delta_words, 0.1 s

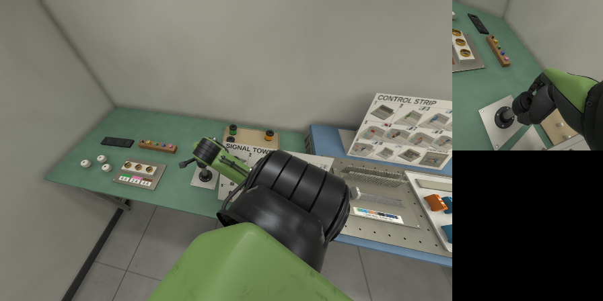R -109 567 360, 0 100 0, -34 0 94, 33, tips 15 14 125, 15 79 125, 6 45 69, -10 41 62. Base. Head -52 54. Camera 734, 0 81 59, 100 0 0

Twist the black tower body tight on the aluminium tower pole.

R right 0 tipaway 0 open 1t486501500i513499500m500500499r500500500 B500500500 E501500
